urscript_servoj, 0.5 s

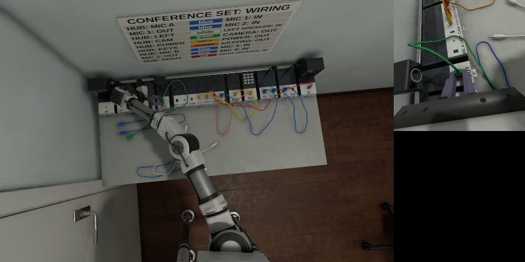R joints -22 90 -120 41 87 -102 144, 794 296 57, 12 -64 -76, -99 -13 -5, 16. Torso joints 672. Base. Camera 489 109 1319, 13 1 -99, 4 -100 0
servoj([-0.3783, 1.5649, -2.0970, 0.7221, 1.5196, -1.7788, 2.5174])
rq_move(218)
set_torso([0.672])
set_base([0.000, 0.000, 0.0000])

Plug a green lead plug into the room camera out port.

servoj([-0.3903, 1.5277, -2.0954, 0.6830, 1.5083, -1.7512, 2.5040])
rq_move(255)
set_torso([0.671])
